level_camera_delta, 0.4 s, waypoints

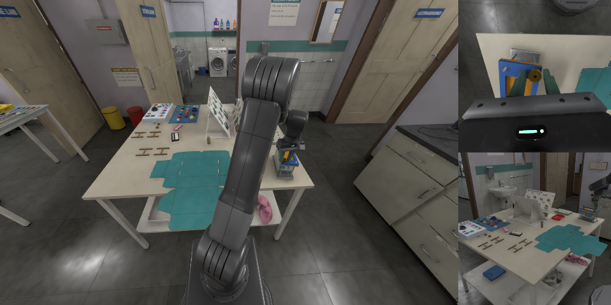R 284 528 572, 0 100 1, -99 0 -17, 33. Base. Head -4 40. Camera 674, 0 64 76, 100 0 0

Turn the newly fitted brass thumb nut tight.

R500500500500389500500 B500500500 E501500
